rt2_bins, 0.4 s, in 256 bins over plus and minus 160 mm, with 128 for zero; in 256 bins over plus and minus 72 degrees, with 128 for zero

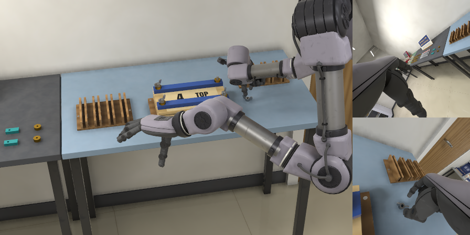R 336 -399 49, 0 0 -100, -33 -94 0, 17, tips 15 24 125, 22 69 126, 5 44 74, -11 40 66, -27 38 59. L 432 342 310, 41 23 -89, -91 21 -36, 96, tips 15 12 123, 26 -105 124, 5 -106 125, -16 -106 122, -40 -102 103. Base. Camera -85 1400 1264, 30 -75 -59, -94 -35 -3

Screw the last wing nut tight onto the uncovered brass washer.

0 129 129 126 128 128 128 210 128 128 128 128 128 128 128 128 128 128 128 128 128 128 128 128 128 128 128 128 128 0 128 128 128 128 128 128 128 128 128 128 128 128 128 128 128 128 128 128
